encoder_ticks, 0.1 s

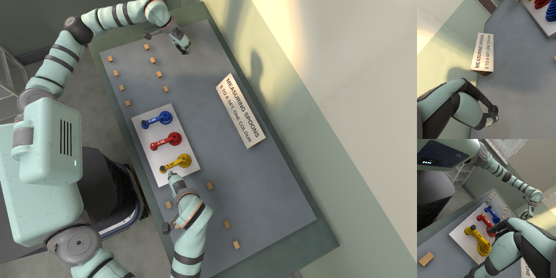R joints 93 89 -39 118 -78 91 121, 469 -184 148, 0 0 -100, 0 100 0, 61, tips 13 -11 103, 13 89 104, 5 36 62. L joints 93 76 -45 77 -106 83 123, 703 313 98, 15 11 -98, -61 79 0, 5, tips 13 -26 104, 13 -51 105, 6 -37 54. Torso joints 50. Base. Camera 478 -265 898, 19 24 -95, 90 -42 8
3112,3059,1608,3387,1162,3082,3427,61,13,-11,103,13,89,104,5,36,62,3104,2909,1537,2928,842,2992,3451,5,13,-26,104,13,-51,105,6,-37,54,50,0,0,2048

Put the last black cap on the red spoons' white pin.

3112,3062,1608,3385,1162,3085,3423,61,13,-11,103,13,89,104,5,36,62,3081,2925,1556,3050,859,2990,3494,0,14,-37,101,15,-41,102,6,-38,53,50,0,0,2048
